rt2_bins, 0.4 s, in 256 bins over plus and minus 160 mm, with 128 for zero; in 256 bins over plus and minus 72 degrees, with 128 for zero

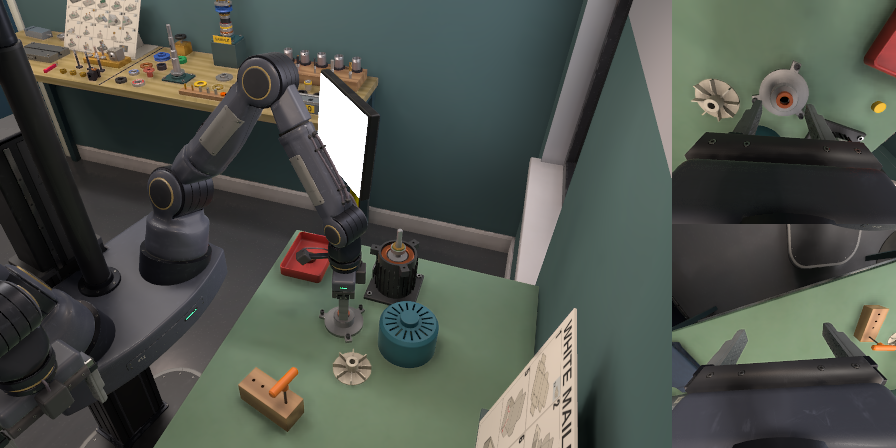R 318 -289 1082, 0 0 -100, 0 100 0, 110. L 445 266 888, 0 1 -100, -47 88 0, 62. Camera 841 -414 1751, -41 66 -63, 85 52 0

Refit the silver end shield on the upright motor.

0 128 128 128 128 128 128 0 127 128 121 128 128 128 112
